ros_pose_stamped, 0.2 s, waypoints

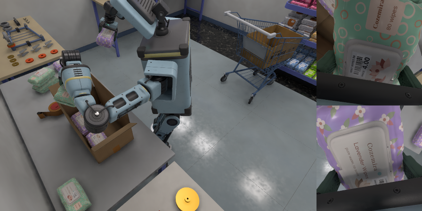R 446 -286 427, 30 0 -95, 95 0 30, 97. L 445 287 427, 31 -1 -95, 95 0 31, 94. Base. Camera -103 960 1098, 10 -68 -73, -99 -14 -1
right_pose: {position: {x: 0.4457, y: -0.2861, z: 0.4265}, orientation: {x: 0.698, y: 0.700, z: 0.107, w: 0.109}}
right_gripper: {position: 0.0970}
left_pose: {position: {x: 0.4451, y: 0.2873, z: 0.4268}, orientation: {x: 0.699, y: 0.698, z: 0.107, w: 0.114}}
left_gripper: {position: 0.0943}
base: {forward: 0.0000, left: 0.0000, turn_left: 0.000}

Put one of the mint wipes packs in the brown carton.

right_pose: {position: {x: 0.4452, y: -0.2863, z: 0.4281}, orientation: {x: 0.698, y: 0.700, z: 0.108, w: 0.108}}
right_gripper: {position: 0.0938}
left_pose: {position: {x: 0.4447, y: 0.2868, z: 0.4283}, orientation: {x: 0.697, y: 0.700, z: 0.108, w: 0.112}}
left_gripper: {position: 0.0902}
base: {forward: 0.0066, left: -0.0126, turn_left: 0.072}
